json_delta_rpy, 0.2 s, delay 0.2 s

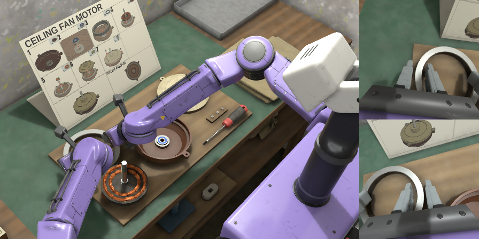R 624 -19 867, 64 -7 -77, -11 -99 0, 30. L 640 127 866, 64 -7 -77, -10 -100 0, 30. Base. Camera -27 532 1924, 39 -53 -75, -74 -66 8

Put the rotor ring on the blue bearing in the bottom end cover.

{"right": {"position": {"x": -0.6, "y": -0.4, "z": 0.4}, "grip": 0.00}, "left": {"position": {"x": 0.2, "y": -0.7, "z": -0.9}, "grip": 0.00}}
